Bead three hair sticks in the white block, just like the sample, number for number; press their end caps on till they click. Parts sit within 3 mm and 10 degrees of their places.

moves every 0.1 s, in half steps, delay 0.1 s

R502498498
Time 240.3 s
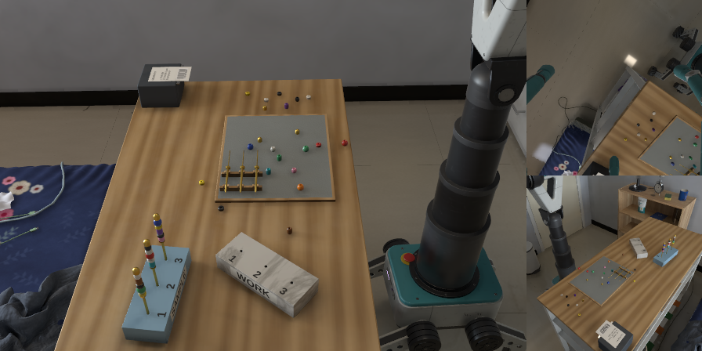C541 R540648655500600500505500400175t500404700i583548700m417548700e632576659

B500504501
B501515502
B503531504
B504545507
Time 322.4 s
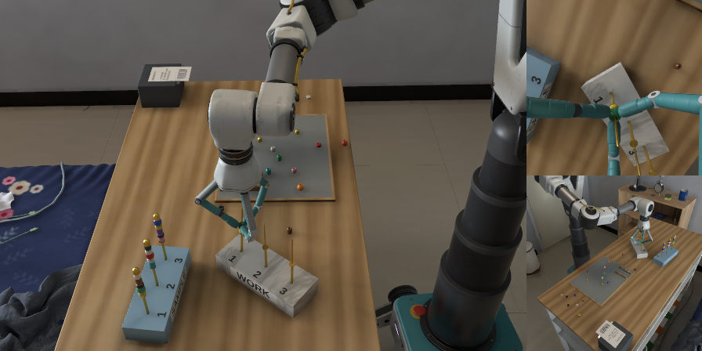C541 R484709443500600499599500484010t500489667i511506667m490505667e521631528

Rt500499500i501500500m499500500
Ri501501500m499501500
Rt500498500i502501500m498501500
Rt500497500i502501500m498501500
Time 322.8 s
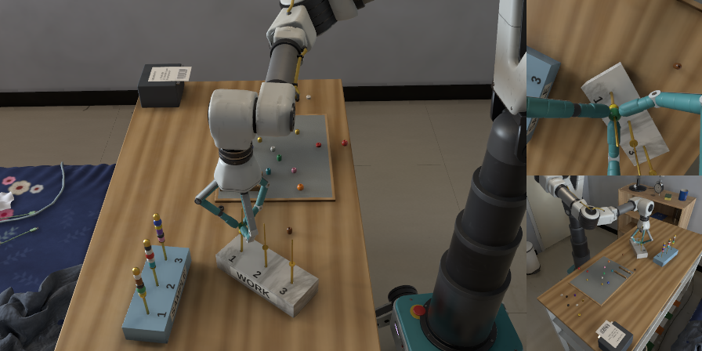C541 R484709443500600499599500484013t500487668i512507668m489506668e521631528

Rt500495500i504502500m496502500
Rm496503500
Rt500497500i502502500m497502500
hold
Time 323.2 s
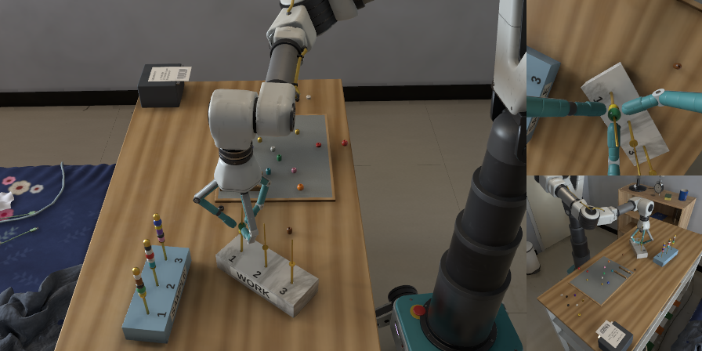C541 R484709443500600499599500484023t500482668i516509668m484509668e521631528

R502496498
R502476498
R502446498
R502410498
R502384500e480444506
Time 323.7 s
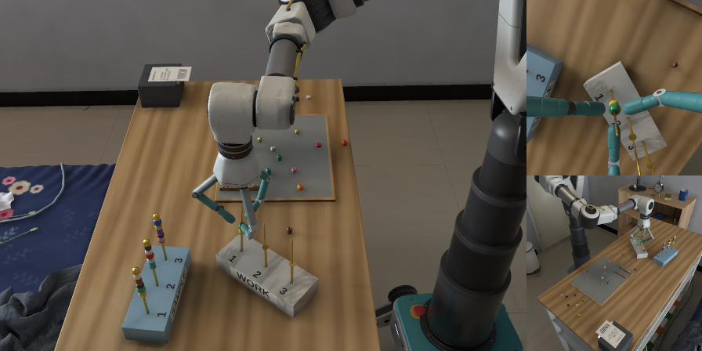C541 R484702443500600499599500484024t500482668i516509668m484509668e520628529

R502368498e478432504
R502362500
R504368510
R506378528502500498500
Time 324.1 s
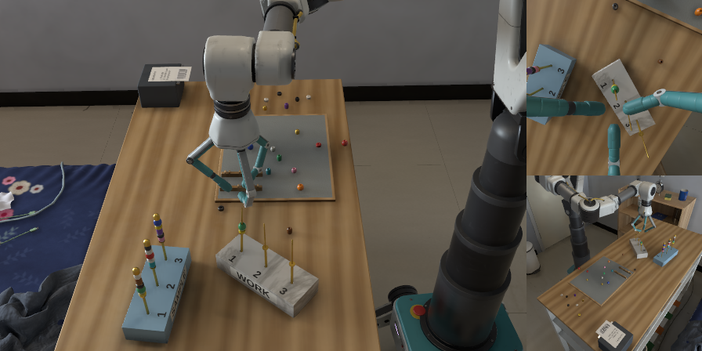C541 R484679444499600499599501484024t500481668i516509668m484509668e516617530

R510408560502498498500e494434558
R514440592e506446594
R517472620502496498500e518462616
R519488632500496498500
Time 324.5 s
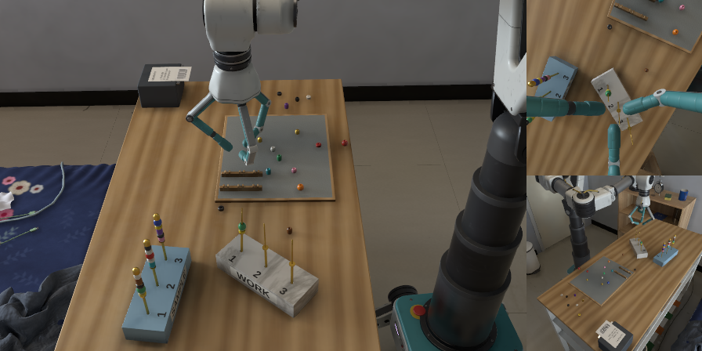C541 R486667457499600500599500485024t500481668i516509668m484509668e517608544

R521496634500494498500
R521498634
R521498634502496500500
R521498634502496500500
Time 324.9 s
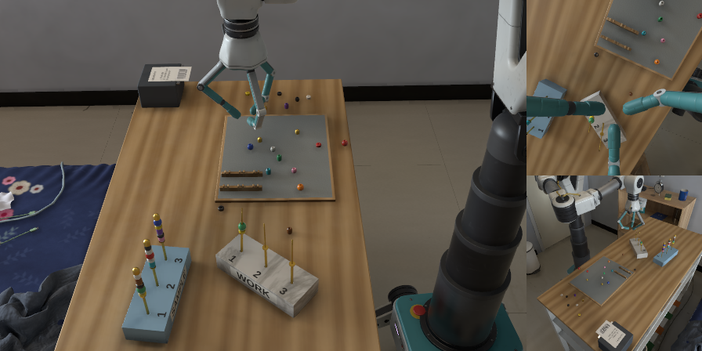C541 R489667481500600499599500488024t500481668i516509668m484509668e525607565

R521498634502496500500
R521498634500496498500
R519498634502496498500
R519498634502496500500e586484596
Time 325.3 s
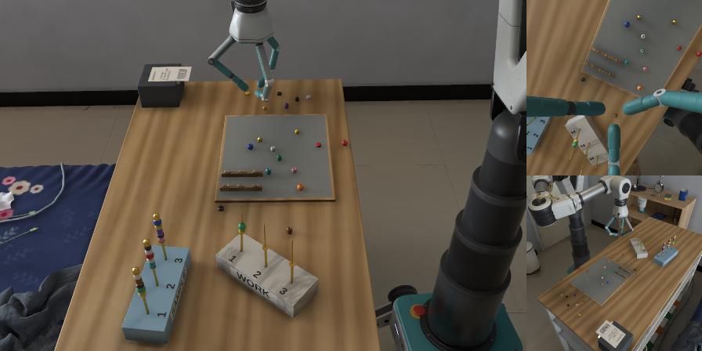C541 R492667505500600499600500490024t500481668i516509668m484509668e538607584

R521500634502496500500e592480592
R521504634500496500500
R521512632500494498500
R519518632
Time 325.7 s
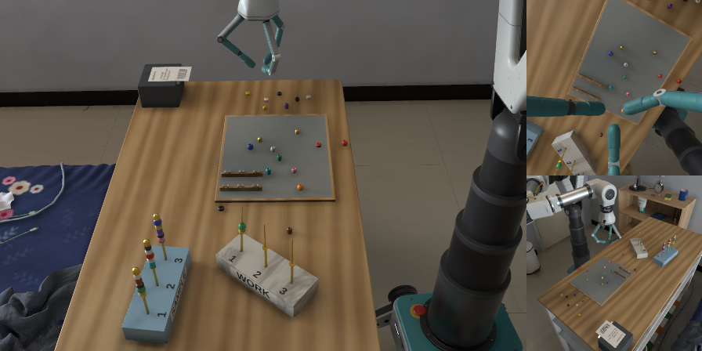C541 R495668529500600499600500493024t500481668i516509668m484509668e554604599

R519524630502496500500
R519530630502496500500
R519538628
R519544626502496500500
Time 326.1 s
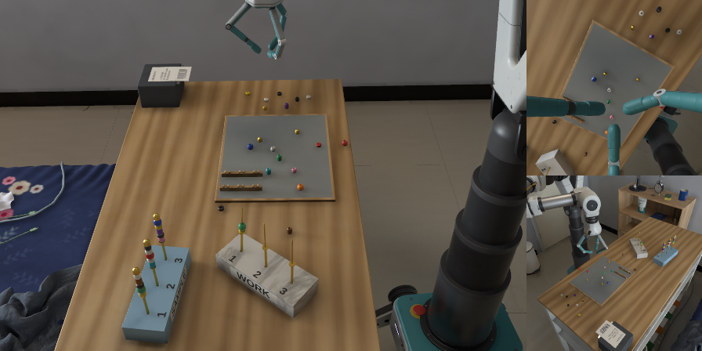C541 R498673552501600499600499496024t500481668i516509668m484509668e570602609

R519548626502496502500
R519550624500496502500
R521552624500496500500
R519552624500496500500
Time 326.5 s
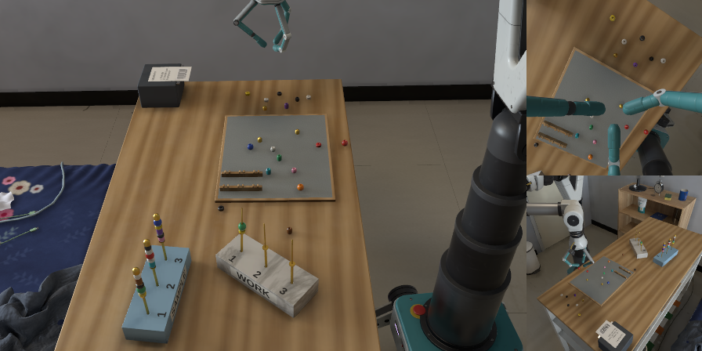C541 R501682574500600499600500498024t500481668i516509668m484509668e583599614

R518554622502496500500
R516558618502496502500
R516576598502496502500
R512596576
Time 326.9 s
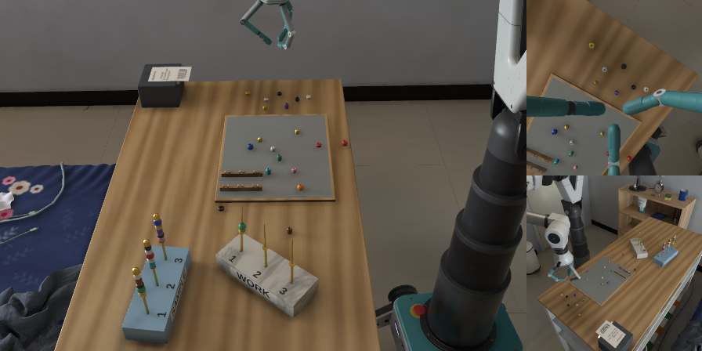C541 R504693594501600499600499500024t500481668i516509668m484509668e590597615

R508616544
R504628520
R502628502
R504624498
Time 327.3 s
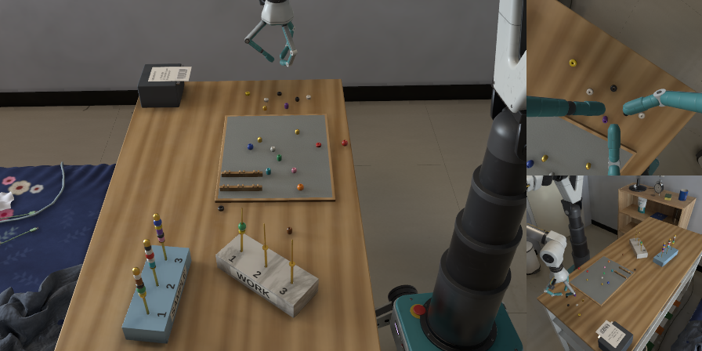C541 R504715600501600499600499501024t500481668i516509668m484509668e586602614

R504602498
R504578498
R502544498
hold
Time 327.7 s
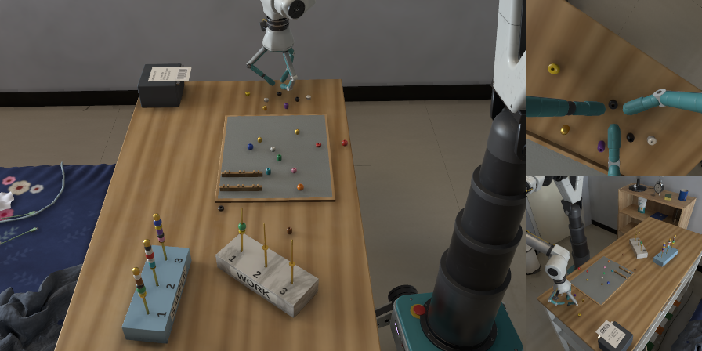C541 R504730600500600500600500501024t500481668i516509668m484509668e582608612

hold
hold
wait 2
R500512496
R500524496
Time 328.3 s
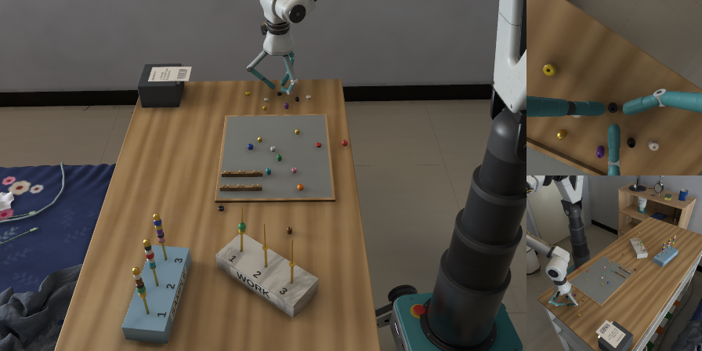C541 R504731600500600500600500501024t500481668i516509668m484509668e582609612

R500532494e482512492
R500528498
R500516498
R502506498
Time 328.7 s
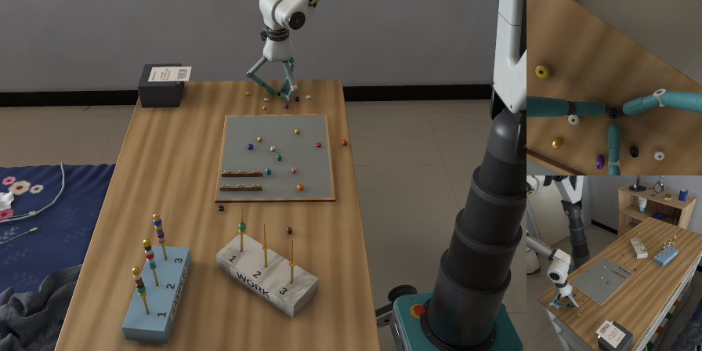C541 R504736600500600500600500501024t500482668i516509668m484509668e579611611

hold
hold
Rt500504501i495497500m505498500
hold
Rt500504501m505497500
